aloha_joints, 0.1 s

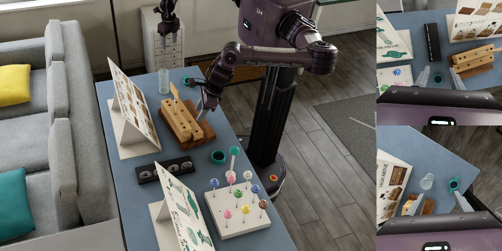R joints 128 63 -125 120 -81 14 32, 407 -288 273, 0 0 -100, -93 -36 0, 70. L joints 120 57 -116 102 -66 12 112, 553 255 312, 28 -18 -94, -42 -91 5, 46. Torso joints 867. Base. Camera 1082 1094 1257, -35 -61 -71, -87 49 2
[2.103, 0.993, -2.032, 1.779, -1.160, 0.203, 1.956, 0.42, 2.241, 1.099, -2.186, 2.103, -1.422, 0.241, 0.564, 0.63, 0.867, 0.000, 0.000, 0.000]

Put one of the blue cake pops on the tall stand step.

[2.134, 1.075, -2.106, 1.705, -1.134, 0.252, 1.726, 0.42, 2.240, 1.097, -2.186, 2.102, -1.421, 0.241, 0.564, 0.63, 0.867, 0.000, 0.000, 0.000]
